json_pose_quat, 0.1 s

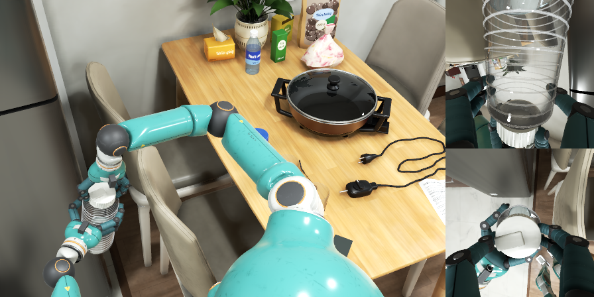R 568 -198 987, 33 -4 -94, -62 -77 -18, 61, tips 0 -42 145, 12 35 147, -12 36 147. L 583 -201 933, 16 -98 -9, 96 13 25, 84, tips 0 53 145, 12 -49 146, -12 -48 147. Camera -60 474 1955, 29 -67 -68, -92 -39 0
{"right": {"position": [0.568, -0.198, 0.987], "rotation": [0.037, -0.926, 0.340, -0.163], "gripper": 0.061, "thumb": [0.000, -0.042, 0.145], "index": [0.012, 0.035, 0.147], "middle": [-0.012, 0.036, 0.147]}, "left": {"position": [0.583, -0.201, 0.933], "rotation": [0.565, 0.546, 0.497, -0.368], "gripper": 0.084, "thumb": [0.000, 0.053, 0.145], "index": [0.012, -0.049, 0.146], "middle": [-0.012, -0.048, 0.147]}}

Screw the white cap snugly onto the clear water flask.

{"right": {"position": [0.568, -0.196, 0.985], "rotation": [0.051, -0.825, 0.545, -0.139], "gripper": 0.046, "thumb": [0.000, -0.014, 0.139], "index": [0.012, 0.014, 0.142], "middle": [-0.012, 0.014, 0.142]}, "left": {"position": [0.582, -0.202, 0.936], "rotation": [0.567, 0.546, 0.496, -0.367], "gripper": 0.069, "thumb": [0.000, 0.024, 0.142], "index": [0.012, -0.024, 0.144], "middle": [-0.012, -0.024, 0.144]}}
